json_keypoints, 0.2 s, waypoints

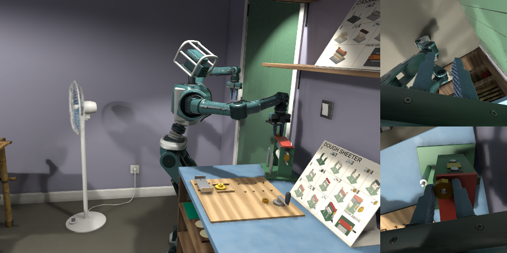R 542 -264 206, 0 -1 -100, 99 15 0, 26. L 329 357 318, -1 0 -100, 86 -52 -1, 27. Base. Camera 129 -1989 630, -5 97 -23, 100 6 4
{"right": {"points": [542.0, -263.3, 326.2, 519.2, -267.6, 206.2, 564.4, -260.8, 206.1]}, "left": {"points": [330.0, 356.9, 438.4, 349.2, 345.3, 318.3, 309.4, 369.3, 318.6]}, "base": [0.0, 0.0, 0.000]}

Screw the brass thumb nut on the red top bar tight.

{"right": {"points": [541.4, -262.8, 327.1, 512.4, -267.9, 207.2, 570.0, -259.6, 207.0]}, "left": {"points": [329.2, 357.2, 438.6, 348.5, 345.6, 318.4, 308.7, 369.6, 318.7]}, "base": [-0.2, 0.0, 0.000]}
